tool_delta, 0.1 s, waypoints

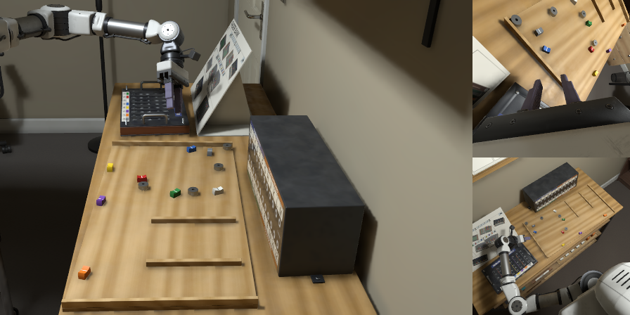R -151 557 1427, 10 77 -62, -40 -54 -74, 37. Base. Camera 1462, 2 45 89, 100 -5 0

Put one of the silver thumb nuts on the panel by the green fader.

R553502524522480543500 B500500500
